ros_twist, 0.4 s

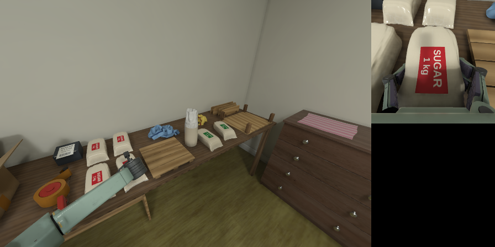R 839 70 24, 73 22 -65, 29 -96 0, 98. Base. Camera 240 -34 597, 81 -32 -48, -37 -93 0

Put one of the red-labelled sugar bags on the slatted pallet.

twist: {linear: {x: -0.001, y: 0.000, z: 0.002}, angular: {x: 0.00, y: 0.00, z: 0.01}}
gripper: {position: 0.082}
cmd_vel: {linear: {x: 0.000, y: 0.000}, angular: {z: 0.000}}
